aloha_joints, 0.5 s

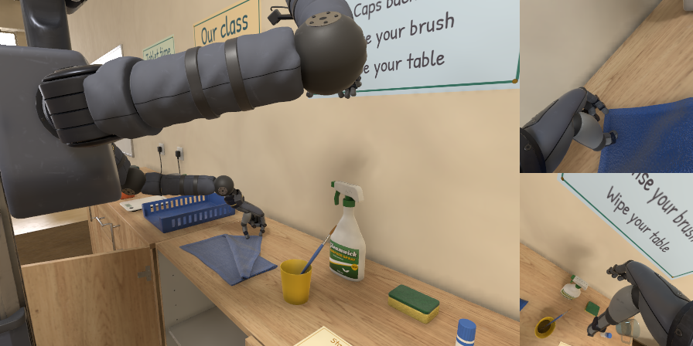R joints 101 49 -65 99 75 -97 46, 561 -240 1314, 0 0 -100, 100 0 0, 96, tips 15 -12 123, 21 106 124, 4 106 125, -13 107 122, -28 104 102. L joints 35 24 -50 78 25 -54 28, 614 136 825, 0 0 -100, -97 24 0, 21, tips 15 -21 124, 15 -72 125, 6 -43 74, -10 -41 66, -21 -39 59. Torso joints 785. Camera -18 -729 1283, 60 78 -21, 79 -61 -2
[0.619, 0.427, -0.866, 1.354, 0.440, -0.939, 0.485, 0.22, 0.015, -0.021, 0.124, 0.015, -0.072, 0.125, 0.006, -0.043, 0.074, -0.010, -0.041, 0.066, -0.021, -0.039, 0.059, 1.771, 0.856, -1.141, 1.733, 1.301, -1.697, 0.797, 1.00, 0.015, -0.012, 0.123, 0.021, 0.106, 0.124, 0.004, 0.106, 0.125, -0.013, 0.107, 0.122, -0.028, 0.104, 0.102, 0.785]

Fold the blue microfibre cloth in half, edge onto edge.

[0.614, 0.426, -0.867, 1.348, 0.436, -0.928, 0.485, 0.16, 0.015, -0.026, 0.124, 0.015, -0.068, 0.125, 0.006, -0.043, 0.073, -0.010, -0.041, 0.065, -0.021, -0.040, 0.060, 1.772, 0.855, -1.141, 1.733, 1.301, -1.697, 0.797, 1.00, 0.015, -0.012, 0.123, 0.021, 0.106, 0.124, 0.004, 0.106, 0.125, -0.013, 0.107, 0.122, -0.028, 0.104, 0.102, 0.785]
